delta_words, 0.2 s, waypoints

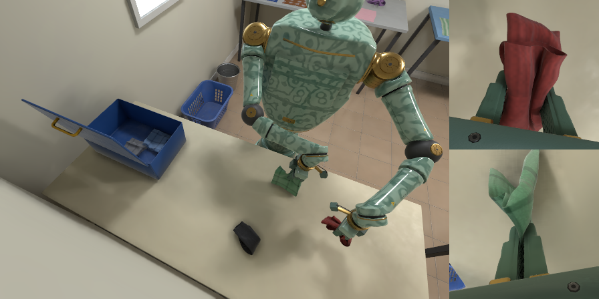R 313 850 429, -20 98 4, -32 -2 -95, 3. L 469 854 196, -1 100 0, 75 0 66, 34. Base. Camera 960, 1 83 56, 100 -1 0

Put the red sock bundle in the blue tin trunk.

R left 7 up 23 near 10 cw 2 close 3 L left 2 up 22 away 10 ccw 5 close 1 B500500500
